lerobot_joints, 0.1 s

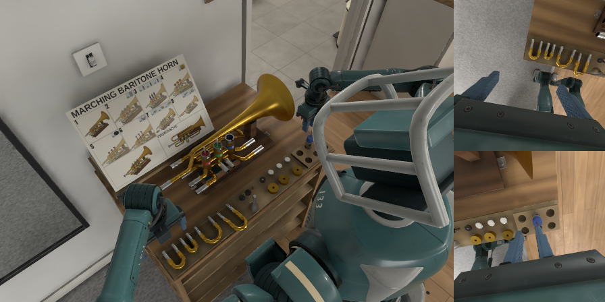R joints 77 66 -83 111 -97 87 -136, 416 -305 143, 0 0 -100, 3 -100 0, 24. L joints 131 77 -123 125 -79 90 -135, 349 328 247, 1 -1 -100, 0 -100 1, 110. Torso joints 353. Base. Camera -20 396 1037, 48 -37 -80, -64 -77 -3
{"right_j1.pos": 76.5, "right_j2.pos": 65.8, "right_j3.pos": -83.0, "right_j4.pos": 111.2, "right_j5.pos": -96.9, "right_j6.pos": 87.1, "right_j7.pos": -136.3, "right_grip.pos": 22, "left_j1.pos": 130.5, "left_j2.pos": 77.3, "left_j3.pos": -122.9, "left_j4.pos": 124.6, "left_j5.pos": -79.4, "left_j6.pos": 90.4, "left_j7.pos": -135.0, "left_grip.pos": 100, "t1.pos": 352.6, "forward.pos": 0.0, "left.pos": 0.0, "turn_left.pos": 0.0}

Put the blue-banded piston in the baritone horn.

{"right_j1.pos": 75.6, "right_j2.pos": 68.9, "right_j3.pos": -83.0, "right_j4.pos": 111.7, "right_j5.pos": -97.0, "right_j6.pos": 86.2, "right_j7.pos": -137.7, "right_grip.pos": 22, "left_j1.pos": 130.5, "left_j2.pos": 77.3, "left_j3.pos": -122.9, "left_j4.pos": 124.6, "left_j5.pos": -79.4, "left_j6.pos": 90.4, "left_j7.pos": -135.1, "left_grip.pos": 100, "t1.pos": 352.7, "forward.pos": -0.1, "left.pos": 0.1, "turn_left.pos": 0.0}
